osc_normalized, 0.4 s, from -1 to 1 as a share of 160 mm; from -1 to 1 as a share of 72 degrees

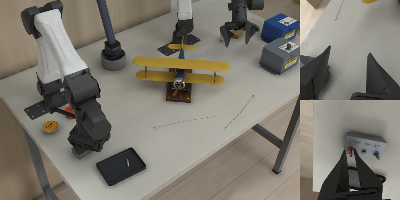R 332 -350 836, 1 0 -100, -47 88 0, 17. L 307 360 909, 58 -45 -68, -81 -41 -42, 75. Camera 1027 -638 1665, -58 47 -66, 63 78 0

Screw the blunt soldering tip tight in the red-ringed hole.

[-0.009, 0.007, 0.006, -0.003, -0.001, 0.640, 0.56, 0.000, 0.000, 0.000, 0.000, 0.000, 0.000, -1.00]
